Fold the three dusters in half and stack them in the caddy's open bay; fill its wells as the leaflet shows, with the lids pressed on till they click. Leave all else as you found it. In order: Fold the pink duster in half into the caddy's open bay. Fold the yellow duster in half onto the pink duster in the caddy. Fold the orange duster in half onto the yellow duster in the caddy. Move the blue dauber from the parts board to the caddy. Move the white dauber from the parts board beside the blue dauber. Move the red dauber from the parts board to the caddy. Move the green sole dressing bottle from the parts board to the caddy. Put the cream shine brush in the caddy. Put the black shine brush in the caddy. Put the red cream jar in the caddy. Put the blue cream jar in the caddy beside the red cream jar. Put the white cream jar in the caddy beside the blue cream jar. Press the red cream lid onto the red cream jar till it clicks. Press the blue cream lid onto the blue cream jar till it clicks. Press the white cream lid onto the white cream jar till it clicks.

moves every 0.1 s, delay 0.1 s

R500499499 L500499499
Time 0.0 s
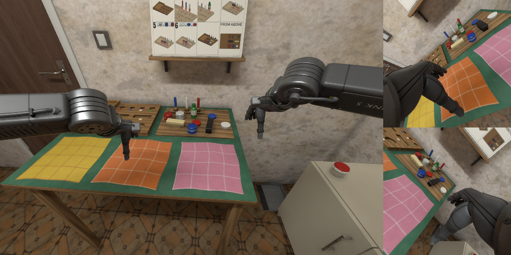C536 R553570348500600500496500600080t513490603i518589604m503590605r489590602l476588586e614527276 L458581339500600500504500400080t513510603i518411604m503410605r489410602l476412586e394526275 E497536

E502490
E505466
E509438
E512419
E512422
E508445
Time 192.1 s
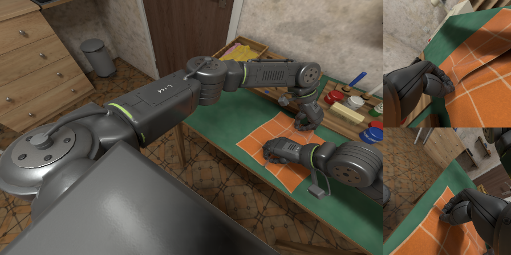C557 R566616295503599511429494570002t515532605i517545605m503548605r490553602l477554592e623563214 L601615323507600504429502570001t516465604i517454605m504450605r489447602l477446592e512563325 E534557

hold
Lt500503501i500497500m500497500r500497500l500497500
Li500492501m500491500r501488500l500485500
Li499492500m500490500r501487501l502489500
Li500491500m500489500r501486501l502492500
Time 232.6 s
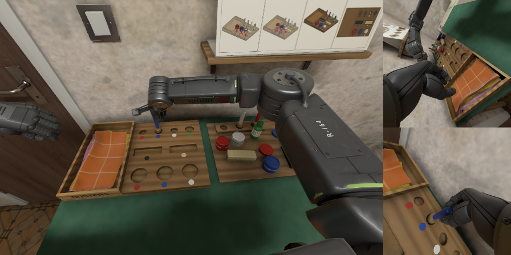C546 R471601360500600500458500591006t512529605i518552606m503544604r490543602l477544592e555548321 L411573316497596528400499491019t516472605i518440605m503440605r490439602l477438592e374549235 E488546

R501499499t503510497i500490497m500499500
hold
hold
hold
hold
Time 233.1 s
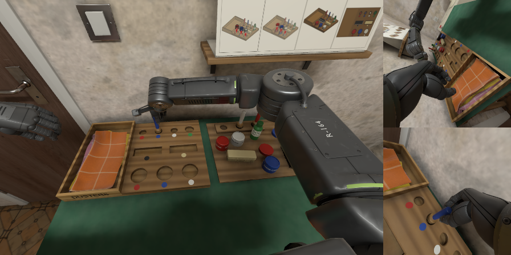C546 R471601360500600500458500591006t512529605i519552606m503543604r490543602l477544592e555548321 L411573316497596528400499491019t516472605i518440605m503440605r490439602l477438592e374549235 E488546

hold
Rt502508497i499491497
Rt501503499i499496499
Rt500499500i500501500
Rt500499500m500501500r500501500l500501500
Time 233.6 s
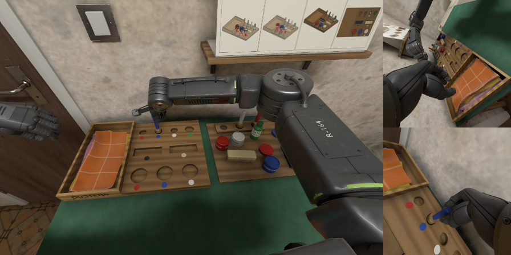C546 R471601360500600500458500591006t512529605i518552606m503543604r490543602l477544592e555548321 L411573316497596528400499491019t516472605i518440605m503440605r490439602l477438592e374549235 E488546

Rt500499500i500502500m500503500r500503500l500503500
Rt500498500i500502500m500504500r500504500l500504500
Rt500496500i500505500m500506500r500506500l500505500
Rt501492500i500509500m500513501r500515500l500513500
Rt501488500i500513500m500514501r500518500l500516500
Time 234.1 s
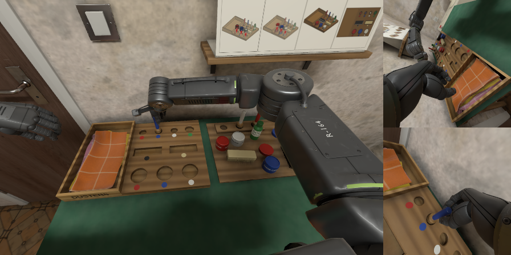C546 R471601360500600500458500591013t512526605i518555606m503547604r490546602l477548592e555548321 L411573316497596528400499491019t516472605i518440605m503440605r490439602l477438592e374549235 E488546

Rt501489500i499509500m500515501l500514500
Ri499504499r500509500l501511500
hold
Rm500502500
hold
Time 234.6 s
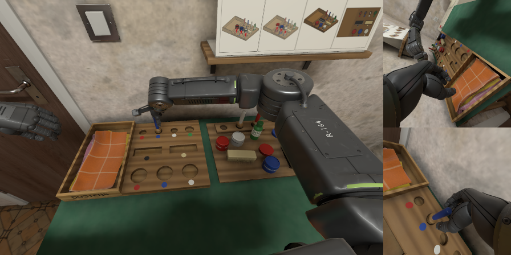C546 R471601360500600500458500591039t513513605i518566605m503565605r490565602l477567592e555548321 L411573316497596528400499491019t516472605i518440605m503440605r490439602l477438592e374549235 E488546

hold
R501493499
R501484499
R503471500499499500500
R506463500
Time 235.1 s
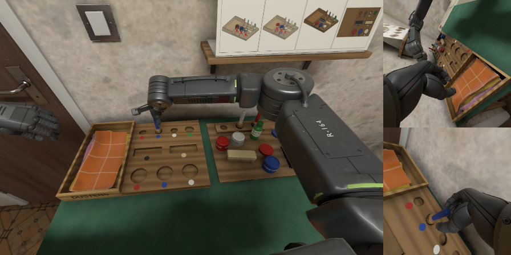C546 R471600360500600500458500591040t513513605i518566605m503565605r490566602l477568592e555548321 L411573316497596528400499491019t516472605i518440605m503440605r490439602l477438592e374549235 E488546

R518467501499501500500
R531477502500503500500
R542489504500505500500e534491496
R546495504500505500500e537495495
R548498504500506500500e536497494
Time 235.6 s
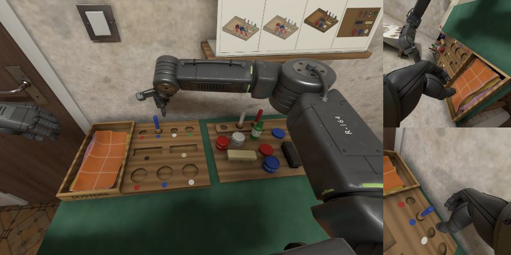C546 R479588361500600500460500592040t513513605i518566605m503565605r490566602l477568592e563542320 L411573316497596528400500491019t516472605i518440605m503440605r490439602l477438592e374549235 E488546

R548499504500506499500
R548500504500506499500
R548500504500505499500
R548499504500505500500
R548499504500505500500
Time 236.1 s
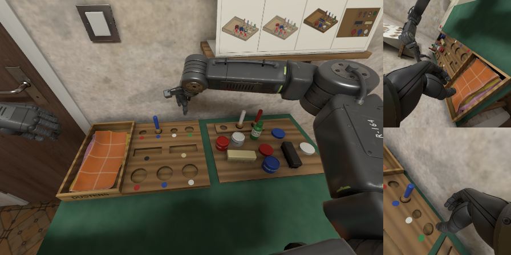C546 R499588362500600500468500595040t513513605i518566605m503565605r490566602l477568592e579542316 L411574316497596528400500491019t516472605i518440605m503440605r490439602l477438592e374549235 E488546

R552498508500507500500e535499484
R503501501500500501500e495499502 B500500500
B500499500
R493501502500499501500
R490502502
